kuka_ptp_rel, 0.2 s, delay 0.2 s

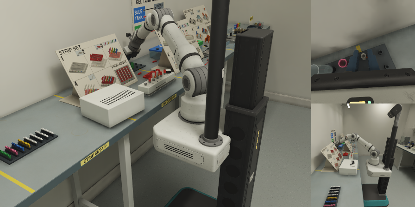R joints 31 55 65 -150 -24 -42, 792 -386 902, 63 -14 -76, -22 -98 0, 19. Torso joints 458. Base. Camera -444 1002 1463, 53 -73 -43, -82 -58 -2

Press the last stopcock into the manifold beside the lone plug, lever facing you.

PTP_REL {A1 0.00, A2 -0.11, A3 -0.09, A4 -0.22, A5 -0.17, A6 0.25}
GRIP(0.0)
